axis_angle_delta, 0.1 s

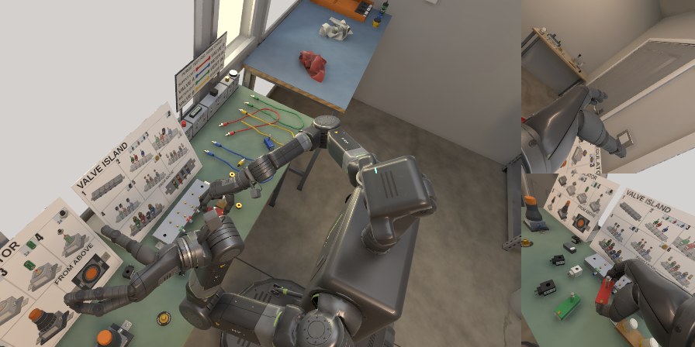R 427 -61 93, -1 35 -94, 90 40 14, 47, tips 15 15 125, 23 78 125, 5 77 125, -10 42 56, -22 41 51. L 446 341 511, 95 29 7, 29 -96 -1, 96, tips 15 12 123, 21 -106 124, 4 -106 125, -13 -107 122, -28 -104 102. Base. Camera 195 440 1065, 14 -59 -79, -88 -44 17

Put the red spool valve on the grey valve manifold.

right position: 4.6 1.6 0.8; rotation: 0.00 -0.50 -0.87 13.8; gripper: 3.3; thumb: 0.5 5.2 -2.2; index: -0.2 -2.8 -0.8; middle: 0.0 -2.8 -1.0; ring: 0.0 0.2 -0.1; little: 0.0 0.1 -0.1
left position: 0.0 0.0 0.0
